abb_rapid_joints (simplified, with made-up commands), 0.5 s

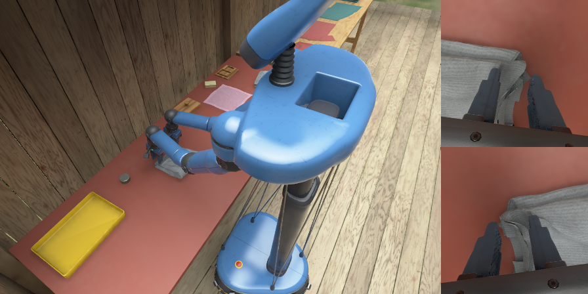R joints -14 38 54 -2 -85 -76, 664 -73 858, 13 0 -99, -99 0 -13, 35. L joints -15 38 53 -2 -84 -75, 665 70 858, 13 0 -99, 99 1 13, 35. Torso joints 704. Base. Camera -230 745 2055, 39 -57 -73, -85 -53 -3
T_ROB_R: MoveAbsJ [-14.4,38.1,54.0,-1.8,-84.6,-75.6], v10, fine, tool0;
T_ROB_R: g_MoveTo 35.4;
T_ROB_L: MoveAbsJ [-14.7,38.4,53.4,-1.8,-84.3,-75.0], v10, fine, tool0;
T_ROB_L: g_MoveTo 35.1;
Set_torso [703.9];
Set_base [0.0,0.0,0.0];

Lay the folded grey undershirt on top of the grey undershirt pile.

T_ROB_R: MoveAbsJ [-16.0,24.8,83.1,-3.9,-94.8,-74.8], v300, fine, tool0;
T_ROB_R: g_MoveTo 44.0;
T_ROB_L: MoveAbsJ [-16.6,25.2,82.7,-3.7,-94.7,-73.9], v300, fine, tool0;
T_ROB_L: g_MoveTo 45.1;
Set_base [-0.1,0.0,0.0];
